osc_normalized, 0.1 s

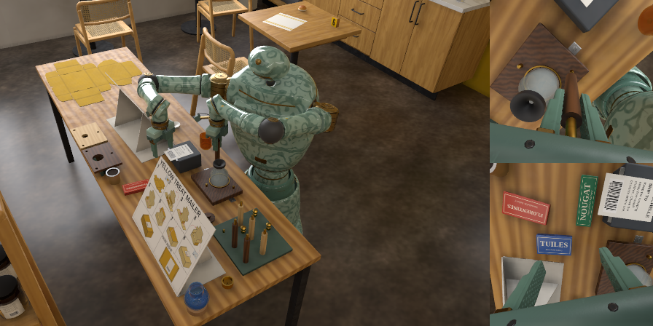R 470 -310 197, 0 0 -100, -98 19 0, 74. L 300 -151 159, 0 0 -100, -100 0 0, 21. Base. Camera 1548 557 1292, -69 -32 -65, -45 89 4

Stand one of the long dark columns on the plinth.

[0.000, 0.000, 0.000, 0.000, 0.000, 0.000, -0.35, -0.003, 0.005, -0.062, 0.000, 0.000, 0.000, 0.73, 0.000, 0.000, 0.000]
